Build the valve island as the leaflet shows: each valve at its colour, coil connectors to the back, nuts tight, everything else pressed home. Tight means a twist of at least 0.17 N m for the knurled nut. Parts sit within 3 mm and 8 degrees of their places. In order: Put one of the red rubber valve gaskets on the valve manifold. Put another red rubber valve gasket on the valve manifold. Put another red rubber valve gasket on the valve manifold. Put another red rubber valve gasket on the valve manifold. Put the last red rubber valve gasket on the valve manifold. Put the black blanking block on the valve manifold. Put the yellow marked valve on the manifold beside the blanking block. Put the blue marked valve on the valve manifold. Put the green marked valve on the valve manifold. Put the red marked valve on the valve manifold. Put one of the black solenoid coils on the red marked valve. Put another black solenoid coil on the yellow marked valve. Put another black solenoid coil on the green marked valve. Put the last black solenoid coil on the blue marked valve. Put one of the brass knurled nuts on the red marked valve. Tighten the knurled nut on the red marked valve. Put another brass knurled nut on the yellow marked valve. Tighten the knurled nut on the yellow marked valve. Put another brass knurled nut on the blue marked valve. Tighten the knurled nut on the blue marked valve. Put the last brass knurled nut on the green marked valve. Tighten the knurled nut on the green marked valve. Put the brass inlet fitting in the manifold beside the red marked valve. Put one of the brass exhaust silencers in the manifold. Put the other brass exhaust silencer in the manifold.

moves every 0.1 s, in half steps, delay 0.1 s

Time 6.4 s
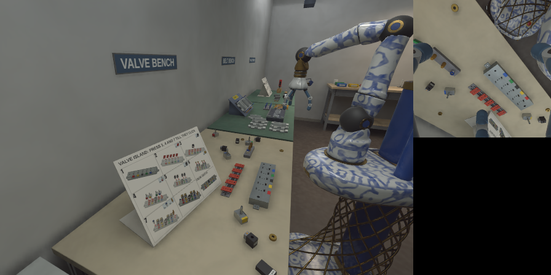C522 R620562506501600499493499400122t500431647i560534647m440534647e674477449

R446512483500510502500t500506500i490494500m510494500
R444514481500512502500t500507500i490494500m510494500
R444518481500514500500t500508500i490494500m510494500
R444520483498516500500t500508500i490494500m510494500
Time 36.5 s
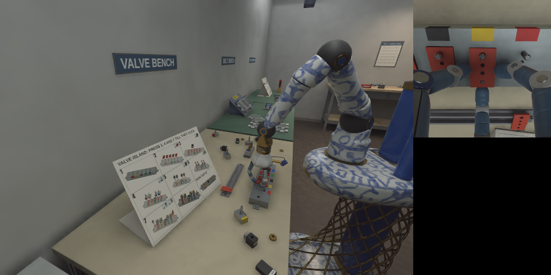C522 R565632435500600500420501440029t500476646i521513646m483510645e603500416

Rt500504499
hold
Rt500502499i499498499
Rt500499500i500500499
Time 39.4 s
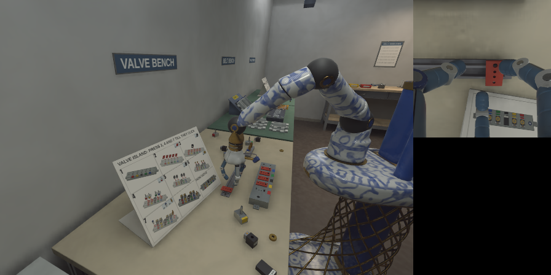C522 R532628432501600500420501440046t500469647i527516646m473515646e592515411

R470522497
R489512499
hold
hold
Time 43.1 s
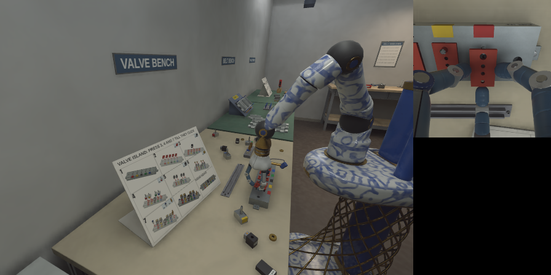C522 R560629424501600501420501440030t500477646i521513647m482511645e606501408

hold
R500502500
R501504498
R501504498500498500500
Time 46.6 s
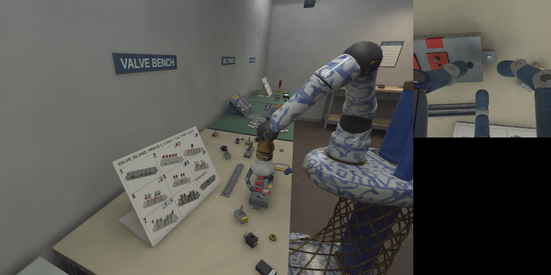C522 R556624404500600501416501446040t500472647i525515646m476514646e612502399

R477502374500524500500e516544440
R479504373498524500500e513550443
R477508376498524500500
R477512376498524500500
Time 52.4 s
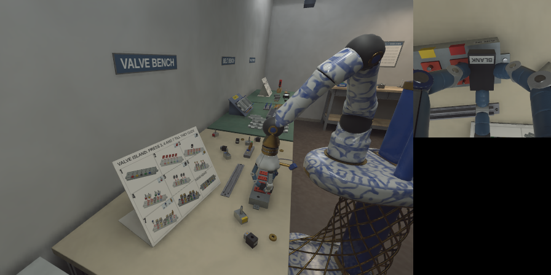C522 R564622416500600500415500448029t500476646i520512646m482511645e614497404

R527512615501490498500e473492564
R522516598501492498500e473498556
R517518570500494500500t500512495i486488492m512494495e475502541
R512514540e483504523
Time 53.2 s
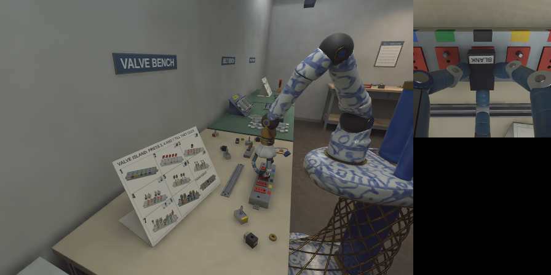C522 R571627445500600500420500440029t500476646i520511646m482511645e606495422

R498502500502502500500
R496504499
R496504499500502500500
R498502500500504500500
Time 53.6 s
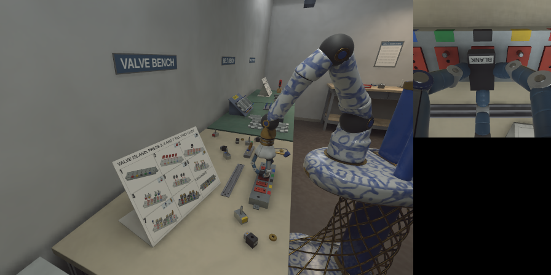C522 R571627445501600501419501441029t500476646i520511646m482511645e606495421

R498504500
R498506500m511493495
R500506500
R500506500
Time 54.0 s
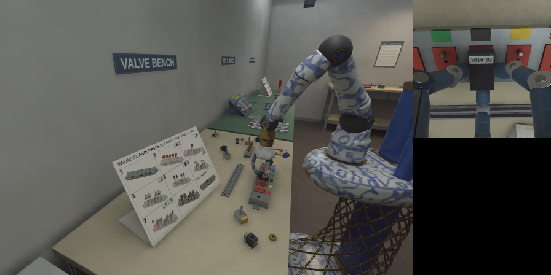C522 R570628445501600501418501442029t500476646i520511646m482511645e605496421

R500508500
R500508500
hold
hold
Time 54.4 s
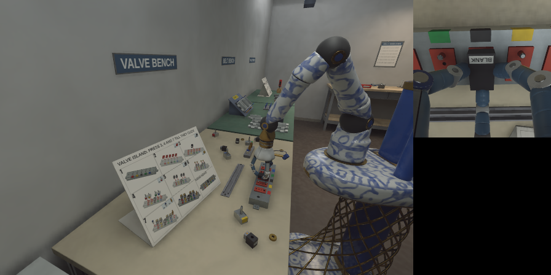C522 R570630445501600501418501442029t500476646i520511646m482511645e604497421

hold
R500504500t500519491i478485486m518489490
R500510500t500522489i474482483m522486487
R500514500t501523488i474482482m523486486
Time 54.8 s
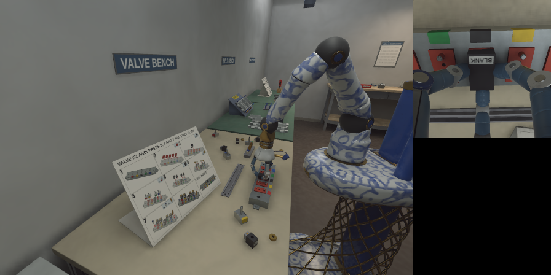C522 R570631445501600501418501442028t500476646i519511645m483511645e604497421

R502518500m521487487
hold
Rt500521490i474484484m523486485
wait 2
R501510498t500511496i487491494m512493494
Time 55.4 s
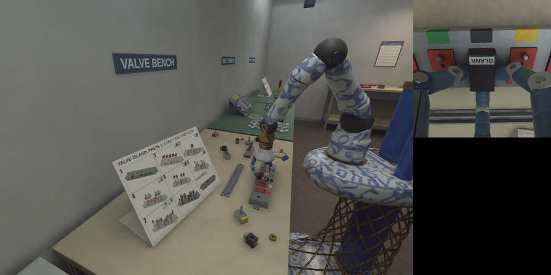C522 R570632446500600501419501442026t500477645i518513645m484510644e602498422

R503506497t500499500i500499500m500500501
R503502497i501500500m499500500
R501498498t500499500i502500500m499501500
R502478500t500499500i502500500m499501500
R501454496t500498500i503500500m499501500
R494426483500506500500i502501500m498501500
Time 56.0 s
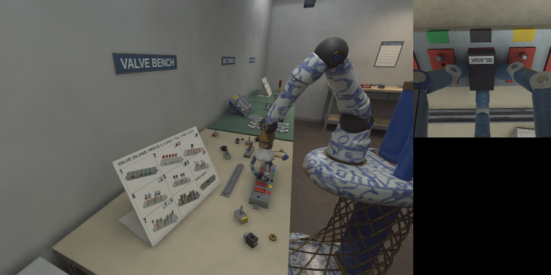C522 R570630446501600501418501442032t500474646i520514645m481512645e604497421

R479416466500512500500t500498500i503501500m496502500
R458440432500524500500t500498501i503501501m495502501
R441472403500534500500t500498501i503501501m495502502e509522428
R430496385500542498500t500498501i503501501
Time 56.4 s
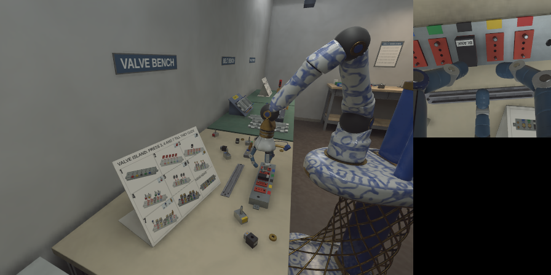C522 R566615438500600500413500450038t500472646i523514645m478513645e615491415

R430506384500546500500m497501501
R430510385500546500500t500499500
R431514387498546500500
R434522391499540502500e479570439
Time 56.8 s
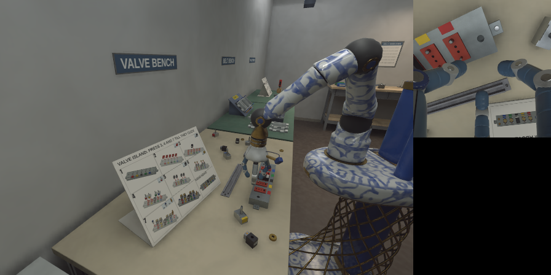C522 R551615414501600501402501480043t500470647i525515646m474515647e612502399

R440528400499532502500
R456530424499522502500
R471532451499514502500
R486520477
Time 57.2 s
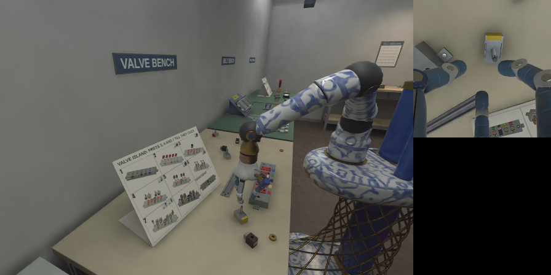C522 R538620393501600502400501505044t500470647i526515646m474515647e608516388

R494508493
R498500500498500500500
hold
hold
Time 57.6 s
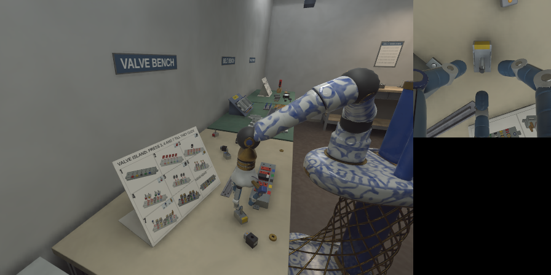C522 R536623390500600501400500507044t500470647i526515646m474515647e606519387

R500508502t500503500i498498500m503499500
R500516502500498500500t500508500i493496500m507496500
R498526500t500507500i495497500m505497500
R498530500t500504499i495497498m506497498
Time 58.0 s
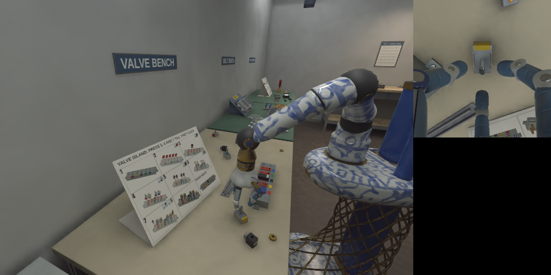C522 R536625390501600501400500507039t500473647i524514646m476514647e605520387

R500530500t500501500i499499500m502499500
R502530500t500504500i497498500m504498500
R500522500
R500514500t500504500i497498500m503498500
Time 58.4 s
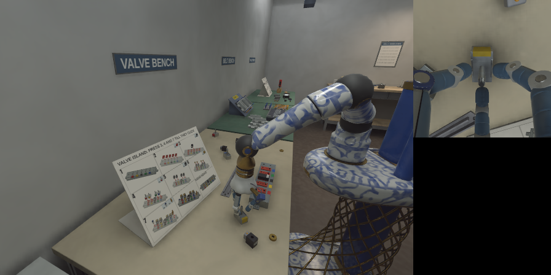C522 R536631390501600501400501506029t500478646i520512646m481511646e603523386

Rt500501500i499499500
R500502502t500504499i495497498m506496498
Rt500500501i501500500m501500500
R500500500t500503499i496498499m504498499
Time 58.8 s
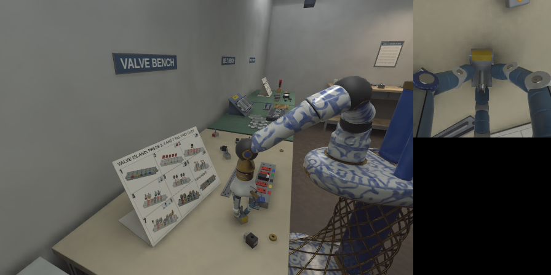C522 R536633390500600501400500506021t500482646i517510646m484509646e603524386

Rt500501500i500500501m500500501
Rt500505500i498499501m503498501
Ri498499501
Rt500504500i497498500m504498500
Rt500505500i496498500m505497500
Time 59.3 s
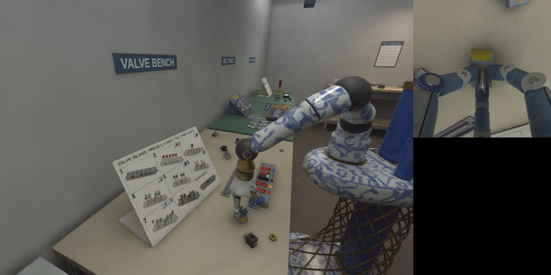C522 R536633390500600501400500506013t500487646i514508646m488507647e603524386

Ri496498500
Rt500499500i496498500m504497500
Ri496498500m500500499
Rt500501500i499500500m502499499
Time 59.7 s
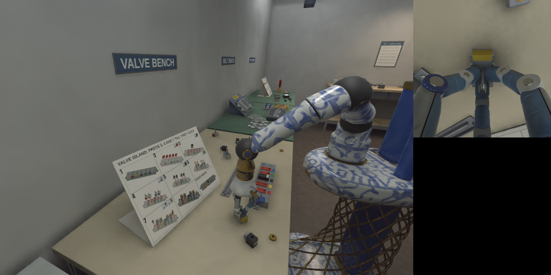C522 R536633390500600501400500506007t500488647i510506647m491505648e603524386

Rt500506498i496498497m506496496
Rt500508497i494496496m509495495
hold
R500496502
R503480503500496500500e508490500
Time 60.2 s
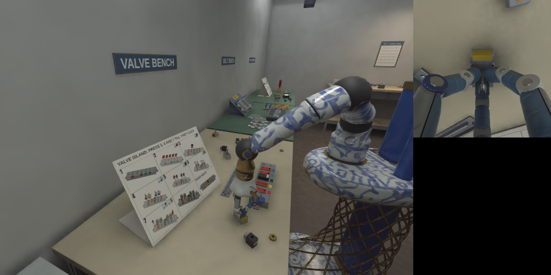C522 R536633390500600501400500506005t500490646i510506646m492505647e603524386

R506458509500492500500m508495496e517474502
R522440530500484500500
R538430554500472500500i493496496
R555440579500460500500t500507497i492496496m509495495
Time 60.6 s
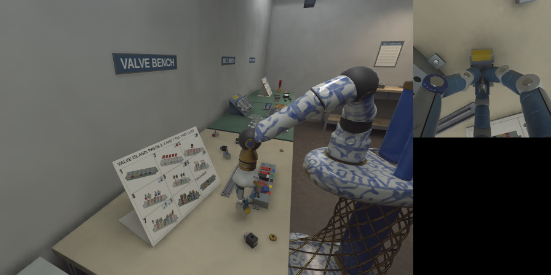C522 R539624395500600501400500497005t500490647i510506646m492505647e606518388

R567458595500452500500i491496495m510494494
R573480603501448498500t500508496i490495495e525432560
R574494605501448498500e517446560
R573504601501454498500
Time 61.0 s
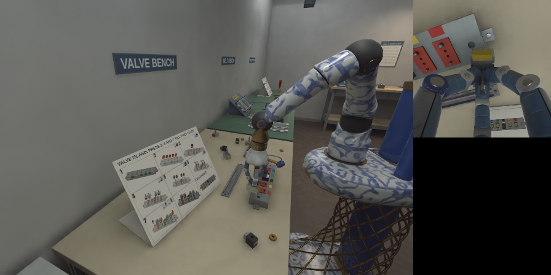C522 R554617415500600500407500463004t500490646i510506646m492505647e613501400

R566512593501462498500i491495495m511494494
R551518572501474498500
R534520545502486500500
R518514522502494500500
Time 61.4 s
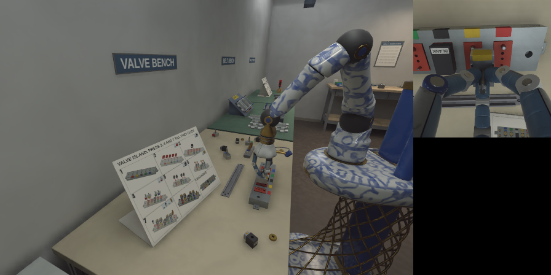C522 R566619432500600500419500442004t500490646i510506646m492505647e613493412

hold
R500500502
hold
hold
R499500502500504500500
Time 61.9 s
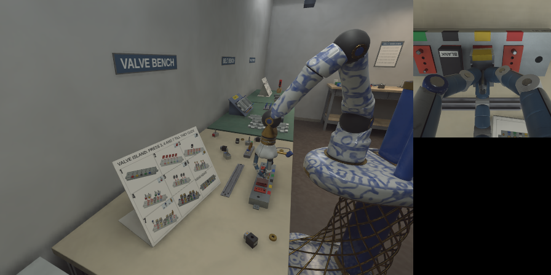C522 R568621434500600501420501440004t500490646i510506646m492505647e612493414

R497502503500508500500
R499506502
R500508500
R500508500
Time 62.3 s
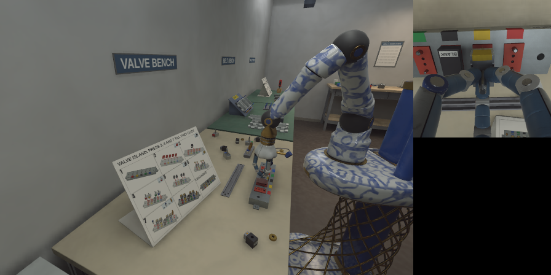C522 R567622434500600501418501443004t500490646i510506646m492505647e612494414

R500510500
R500512500
R500514500
R500514500i491496495
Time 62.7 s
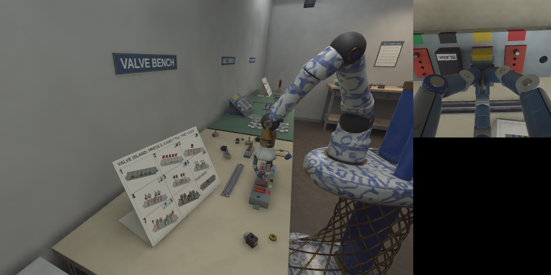C522 R567624434500600501418501443004t500490646i510506646m492505647e610495414

R500518500
R500520500
R500522500
R498520500
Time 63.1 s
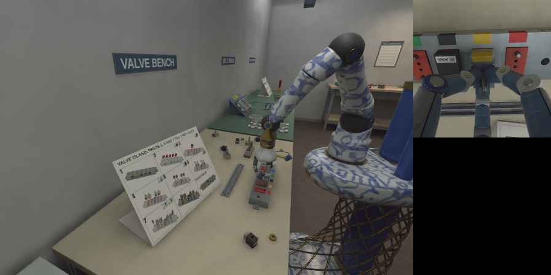C522 R568625434500600501418501443003t500492645i510506646m493505647e609495414

hold
hold
R498516500t500503499i496497498m505497497
R498510500t500501500i499500500m501500500
R498504500t500499500i501500500m499500500
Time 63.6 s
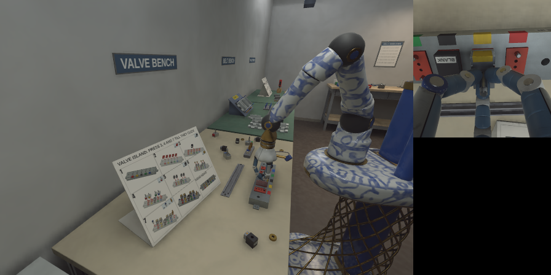C522 R568625434500600501418500443004t500492645i510507645m492506646e609495414

R498498500t500498500i501501500m499501500
R498480500t500497500i502501500m498501500e513492495
R499456502500502500500t500497500i502502500m498502500e530482495
R499424504500506500500t500494500i505503500m493503500e551466500
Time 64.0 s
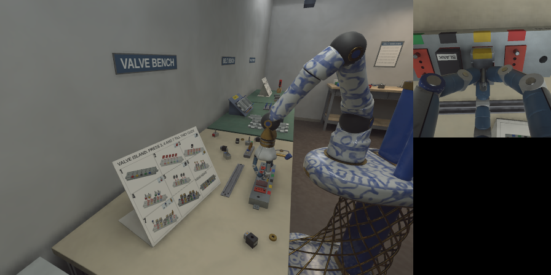C522 R567622434500600501418501443009t500488645i512508646m491506647e610495414

R495406512500516500500t500493501i505503501
R482416544500546500500t500495501i503501501
R468442580500578498500
R460472597500598498500e458526496
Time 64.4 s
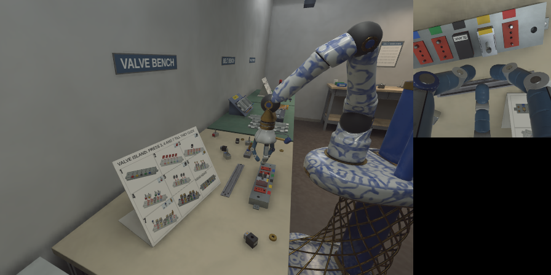C522 R565605440500600500407500464021t500482646i516510647m485509647e620488415

R460496595501606498500
R464508587502606500500
R467512584502606500500
R470514580500606502500e435552504
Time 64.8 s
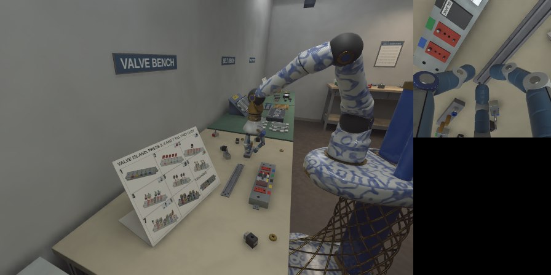C522 R556604460501600500408501540021t500482646i516510647m484509647e609495415

R469516576500606502500e435558506
R470518571502604501500
R471520573502604501500
R471522575500606502500
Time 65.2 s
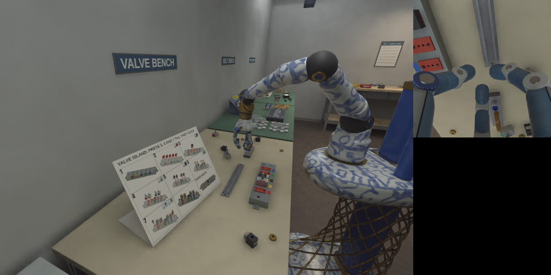C522 R550607476501600500464500593021t500482646i516510647m484509647e595507417

R470526578500606502500e446566538
R468532580500606502500e447572544
R467536582502604501500e452572555
R465540589502598501500e457572568
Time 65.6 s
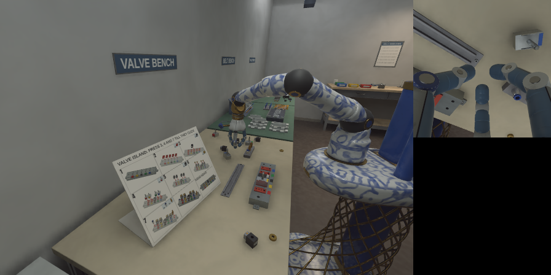C522 R543613493501600500541500591021t500482646i516510647m484509647e583522426

R464544587500588502500e467568576
R473540573500564502500e478556569
R482528552500538502500e489540548
R490514527503518503500
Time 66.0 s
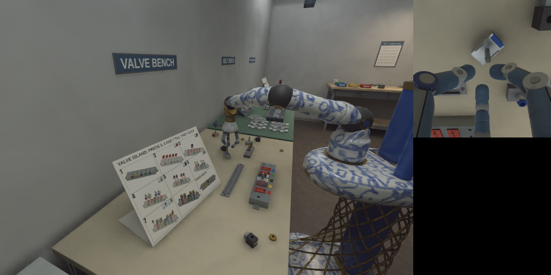C522 R536622509502600499583499555021t500482646i516510647m484509647e576536441

hold
hold
hold
R494506501500500500500
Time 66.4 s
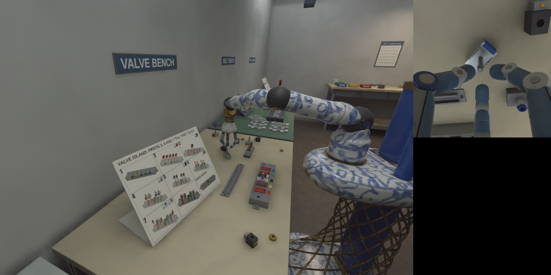C522 R536623511500600500586499551021t500482646i516510647m484509647e575539444

R492516500
R494524501
R498528500
R500532500
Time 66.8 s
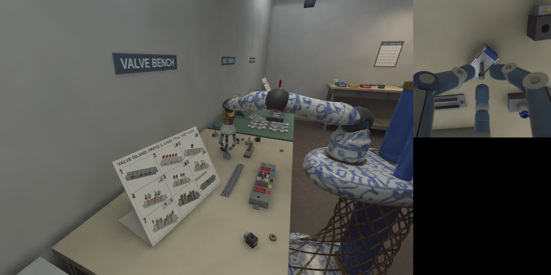C522 R534627512501600500586499551021t500482646i516510647m484509647e575541445

R502530500
R500522500
R500514500
hold
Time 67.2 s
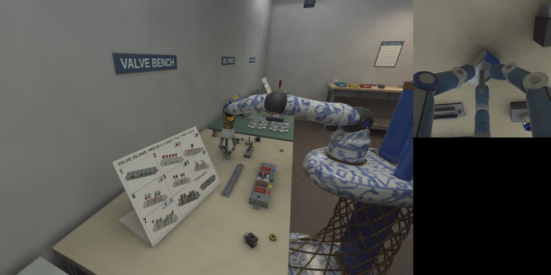C522 R534632512501600500586499551021t500482646i516510647m484509647e574544446

hold
hold
Rt500504500i496497500m504497500
hold
Rt500504500i495497500m504497500
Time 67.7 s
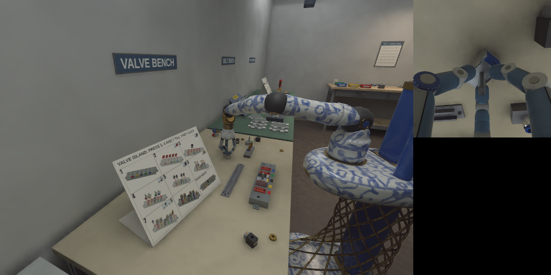C522 R534633512501600500586499551018t500484646i515509647m485508647e574544446

Rt500504501i495497500m505498500
Rt500504501i495497500m505498500
Rt500505500i495497500m501500500
Rt500506500i495497500
